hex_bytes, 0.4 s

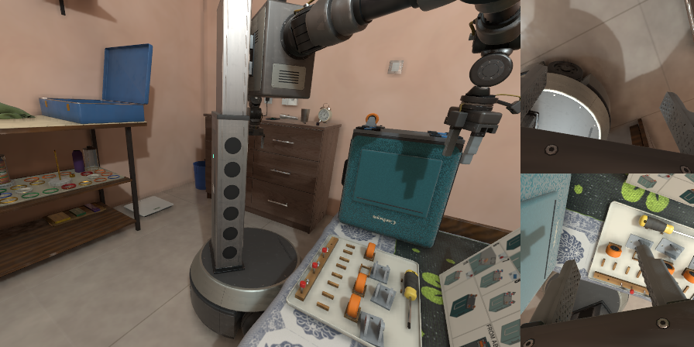R 535 107 620, 2 99 10, -2 10 -99, 56. L -27 286 1523, 0 100 -1, 95 0 32, 110. Base. Camera 959, 2 29 96, 100 -6 0

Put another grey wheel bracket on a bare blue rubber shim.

565A69B2D81E7F55057DB800800800800800800000800800800
